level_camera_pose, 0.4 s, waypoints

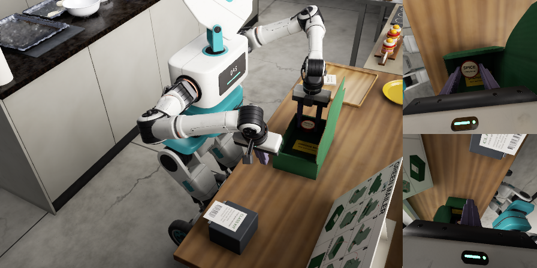R 129 849 889, 20 91 37, -88 0 47, 0. L 338 977 1200, 0 100 1, 88 0 -48, 55. Base. Camera 1869, -5 63 77, 100 8 0
R532712472520591537412500547000 L584744550500600501588500452055 B500500500

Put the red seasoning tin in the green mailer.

L584756550500600500588500452052
